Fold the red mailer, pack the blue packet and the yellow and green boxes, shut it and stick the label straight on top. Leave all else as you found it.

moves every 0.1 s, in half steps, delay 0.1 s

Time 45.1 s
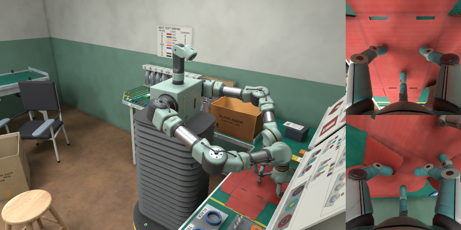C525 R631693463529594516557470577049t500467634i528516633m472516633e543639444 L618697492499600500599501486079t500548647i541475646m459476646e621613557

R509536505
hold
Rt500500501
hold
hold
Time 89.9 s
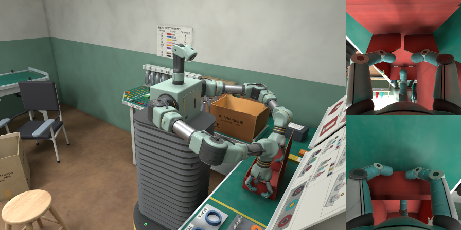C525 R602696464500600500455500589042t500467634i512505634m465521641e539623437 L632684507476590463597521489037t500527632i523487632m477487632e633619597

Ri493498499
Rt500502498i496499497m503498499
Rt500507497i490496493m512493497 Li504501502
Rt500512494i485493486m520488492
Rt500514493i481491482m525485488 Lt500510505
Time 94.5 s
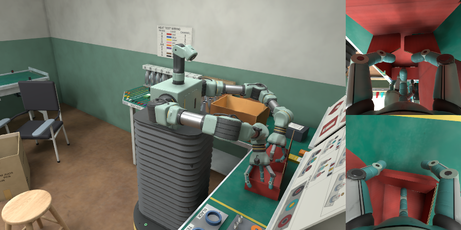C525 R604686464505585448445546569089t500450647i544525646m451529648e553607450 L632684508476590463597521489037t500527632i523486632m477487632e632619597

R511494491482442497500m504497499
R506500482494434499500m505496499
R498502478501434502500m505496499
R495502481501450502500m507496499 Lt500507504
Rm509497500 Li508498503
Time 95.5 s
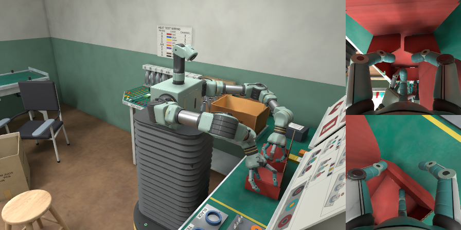C525 R607686462533579449421553531079t500454646i534519645m448525646e548603446 L633684508476590463597522489037t500527632i523486633m477487632e633619597

R495504494501500502500t500501500i501501500m512497500
R494510492501498502500t500499500i507504501m509498500
R493518491501494502500t500498500i508504501m508499500
R493520491500492503500t500498500i506503501m507500500
R494518492500492503500t500498500i505503501m506501500
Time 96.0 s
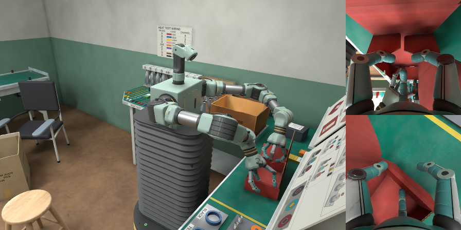C525 R607687461535579450421553529084t500452646i538522646m448525646e547604444 L632684508476590463597522489037t500527632i523486633m477487632e632619597

Rm505503500 Lt500507504
Ri503502500 Li509498504
Rt500500501m504503501
hold
hold
R491516492t500503501i497498500m508501501
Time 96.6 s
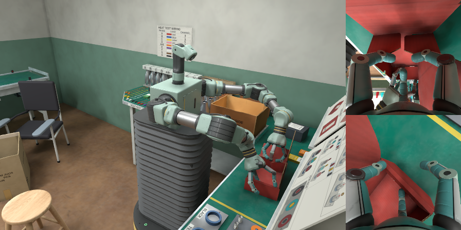C525 R606687461537579451420554527088t500451646i542524646m448524646e547605444 L632684508476590463597521489037t500527632i523487633m477487632e632619597

R486520488501498504500t500505500i494497499m510500500
R485528484501492504500m511500500 Li510498504
R484536480501486507500i497498500m510501500
R484538480501484507500t500504500i501500500m508503500
R485540481500486510500t500506501 Lt500506504
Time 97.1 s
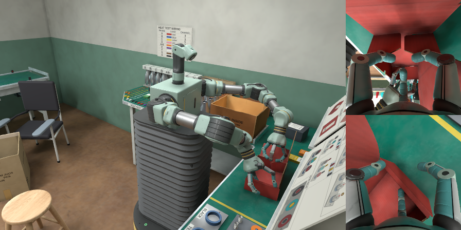C525 R606688460541578452420556523085t500448646i537521646m448522646e545605442 L632684508476590463597521489038t500528632i523487633m477487632e632619597

Rt500507501i502501501
Rm503502501
Ri499500500m504501500
Rt500513500i497498499m506500500
Rt500515500i495497499m507499500 Lt500505503
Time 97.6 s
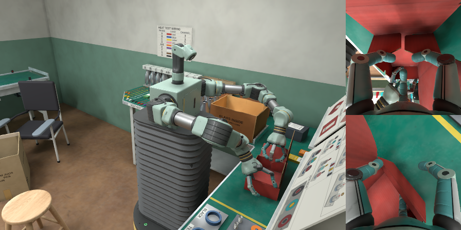C525 R605690460545577454420557517086t500443646i539522646m454524647e542607440 L632684508476590463597521489038t500528633i523487633m477487632e632619597

hold
Rt500513501i499500500m504500500 Lt500504503
Ri502501501m503501500 Li510497504
R494520489503496513500t500512501i503502501m502501500
R497510490502488512500t500511501i504502500m501502500
R498500488500478510500m501502500
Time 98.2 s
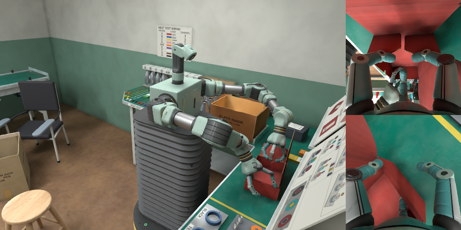C525 R605690459545576454420557516084t500443646i536521646m455524647e542607440 L632684508476590463597521489038t500527633i523487633m477487632e632619597

R498490488499474508500i501501500
R498492491497474505500t500511500i498499500m507499500 Li510498504
R498496494497478502500m508499500
R496502495t500506500i499500500m507500500
R498502497500490503500t500504500i501501500m507501500
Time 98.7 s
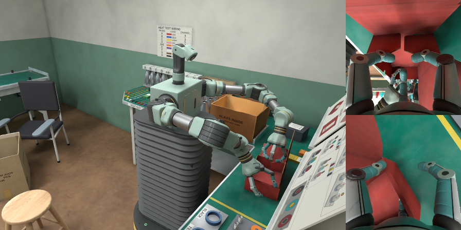C525 R606688458551576460418557503084t500450646i537522646m449525647e538605436 L632684507476590464597522489038t500526632i524486633m477487632e633619597

R496504498t500503500i502501500m507501500
Ri503501500m507501500
Rt500502500m507501500
Ri502501500m507502500 Li509499504
hold
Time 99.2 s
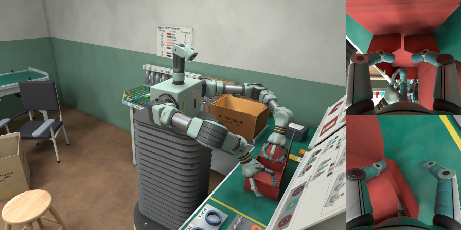C525 R606688458553576462418557500087t500450646i540523646m447525646e536605435 L632684508476590464597522489038t500527633i524486633m477487632e633619597

Rt500503500i500500501m508501500 Lt500506503
Rt500505500i498499500m510500500
R496500501498504504500i497498500
R494496502498510504500
R496494501498512504500t500504500i499500500m509501500
R493492498500506503500t500503500i501501500m507501500 Li509499504
Rt500502500i502501500
Rt500501500i502501500
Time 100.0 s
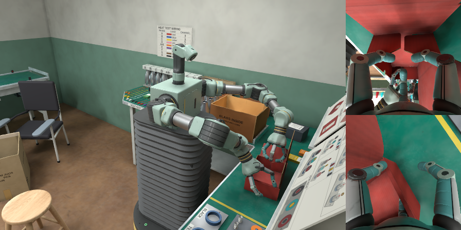C525 R605687458551576459418557503083t500452647i538522646m449525646e538604436 L632684508476590463597522489038t500527632i523486633m477487632e632619597

Ri502501500m505501500
R498498497
Lt500506503
L495518504i509500504
Rm505502500
R498504497501500502500
R499510498502498503500i501501500
R499518498504498505500
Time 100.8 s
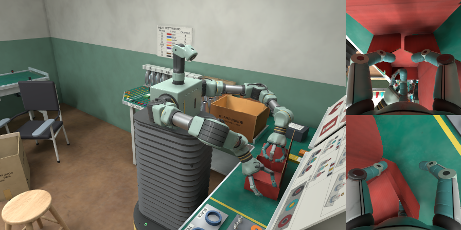C525 R605687458551576459417556503085t500453647i540523646m448525646e537604436 L632684508476590464597522489038t500527632i524487633m477487632e632619597

R499522498503500507500t500499500e503510500
R497528500505502509500e509512505
R498532501t500501500
R501524502503500510500t500504500i499499500m506502500 Li509498504
R501512502502496509500t500508500i496497500m509501500
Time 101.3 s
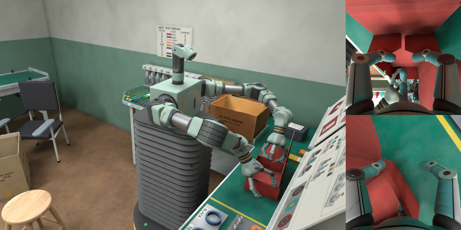C525 R605689458550577461418556505088t500448646i541524646m449524646e537605436 L632684508476590463597522489038t500528633i523488633m477487632e632619597

R502510503500496510500t500510500i494496499m510500500 Lt500504502
R504516505502496512500t500508501i496498500m509500501
R502524506502498512500t500506500i499500500m507501500 Lt500504503i508497504
R501532507i502501500m506501500 Lt500503503
R499534506t500505500i503502500m503501500
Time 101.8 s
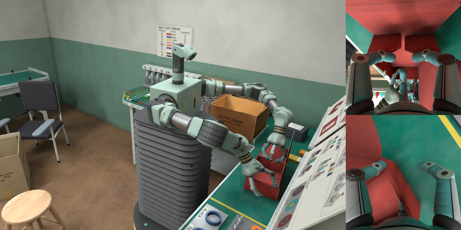C525 R606688458550577462418556505081t500449646i536521646m453525646e537605436 L632684508476590464597522489038t500528632i523487633m477487632e632619597

Rt500505501m501501501
R501524504500500513500i503501500
R501510507500502513500t500506501m501502500
R502506506m501502500 Li509497504
R502506506500502513500i501501501 Lt500503502
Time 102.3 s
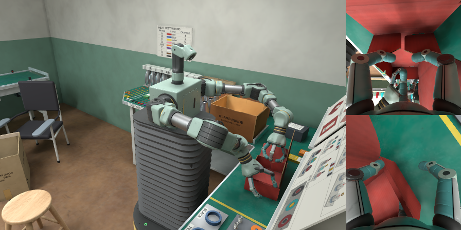C525 R605689458550577461418557507086t500447646i540523646m453525647e538606436 L632684508476590463597522489038t500527633i523487633m477487632e632619597

Rt500505501
Rt500505501i499500500m502500500
Rm502499500
Rt500506500i498499500m503498500
Rm502499500
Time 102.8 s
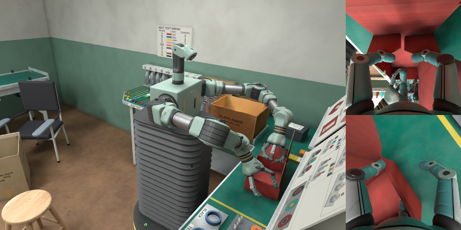C525 R606688458548578460417555507084t500449646i540523647m454525647e539605437 L632684507476590464597522489037t500527632i523486633m477487632e632619597

R498506501501494507500t500505500i500500501m501500500
R494500499499490506500i501501500
R493496495497486502500m500501500
R492494493494486499500t500503501
R494494492496490498500
Rt500502500i501500500
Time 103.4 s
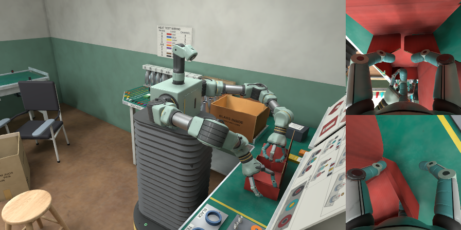C525 R605688458551577462417556501085t500451647i540523647m450525647e537604436 L632684508476590464597522489037t500526632i523486633m477487632e632619597

R495496494498496501500m504502500 Lt500505503
R495498497498498501500
hold
hold
hold
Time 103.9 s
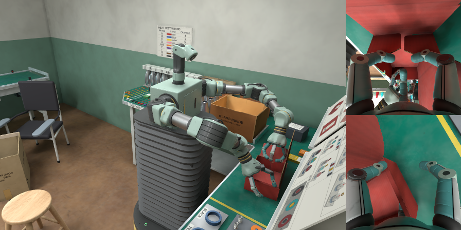C525 R605687457552576462417556499086t500452647i541523647m449525647e536604435 L632684508476590463597522489037t500526632i523486633m477487632e632619597

R496506498502500503500
R494512499 Li509499503
R494518499504502505500
R496522501503504507500 Lt500506503
R496528501503506507500 Li509499504
R497530502505504509500m503503500
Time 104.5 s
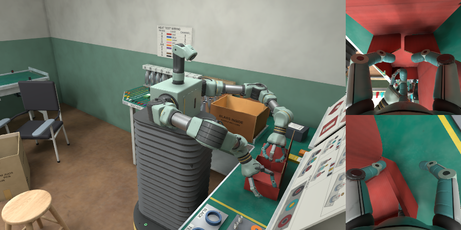C525 R605688458551577462417556502086t500449646i541523647m451523647e536605435 L632684508476590463597522489038t500527632i523487632m477487632e632619597

R500520503502502509500t500505500i499500500
R500510503501500507500t500509500i495498499m508501500 Lt500504503
R502512503499500508500t500512500i493496499m510499500
R501518504500502510500
R499526506t500509500i498499500m507499500
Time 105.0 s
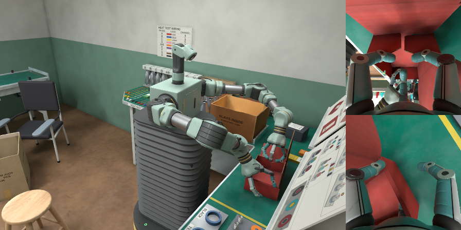C525 R605689458551577462417556503082t500449646i536521646m453524647e536606435 L632684507476590463597522489038t500527632i523487632m477487632e632619597

R499534506t500507500i502501500m505499500e515514509
Rt500506501i504502501m503500500e516514510
R501532504502498512500m502501500 Lt500504503
R501520504503500513500t500507501i503502500m501502500
R502508506501502514500i502501500 Li509497504
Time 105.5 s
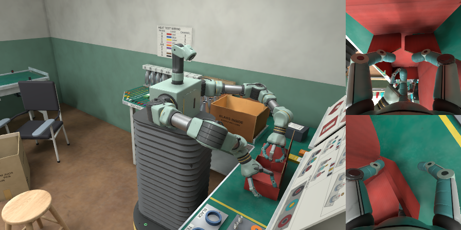C525 R605689458551577461418557505084t500446646i538522647m454524647e537606436 L632684507476590463597521489038t500528633i524487632m477487632e632619597

R502506506501502514500t500507501i502501500m500502500
Rm500502500
Rt500505501 Lt500504503
Ri501501500m500501500
hold
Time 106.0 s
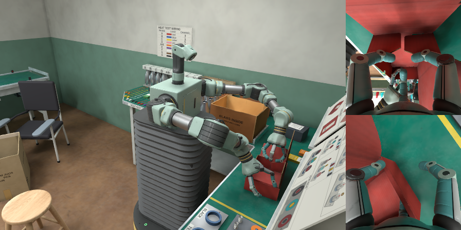C525 R605688459549578461417555507085t500448646i540523647m454526647e538605436 L632684507476590463597522489038t500527633i524487632m477487632e632619597

hold
R497504500499494506500t500505500
R496496495498488504500i499499500m501500500 Li508497505
R495492491496484501500t500505500m502500500
R496490488494484499500m502500500
R494490489496488498500i501500500
R494490492497490500500t500502500m504501500
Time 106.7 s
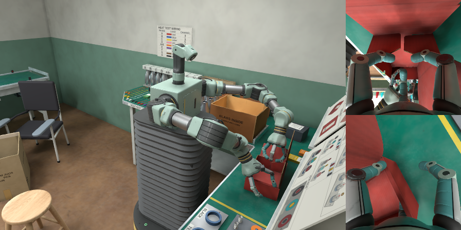C525 R605688458551577463417556500085t500451646i540523647m451526647e536604435 L632684508476590463597522489037t500526632i523486633m477487632e632619597

R495492494m505501500 Li509499504
R495494494i501501500 Lt500506503
hold
Rt500497500i503502500m508500500
Rm509499500 Li510500503
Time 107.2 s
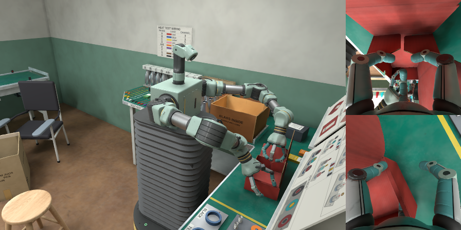C525 R605687457553576463417556497085t500453646i541523646m449525646e535604434 L632684508476590463597522489037t500526632i522485633m477487632e632619597

Rm511499500
Rm512500500 Lt500506503
R497504493m512500500 Li510500503
R499512493502496503500m513501500
R499520493504500505500m514501500 Lt500507503i510501503
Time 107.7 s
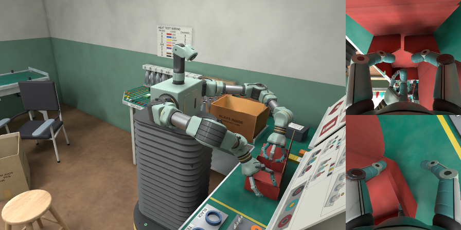C525 R605687457553576463417556497087t500450646i543525646m451524646e535604434 L632684508476590463597522489037t500526632i523486633m477487632e632619597

R499524496504502505500m514501499 Lt500507503i511501503
R499528498504506505500m514502499 Lt500506503
R500532500502508506500m514503499 Lt500506504
R500532500501508507500m514504500e520514512
R500532500501508507500 Lt500505504
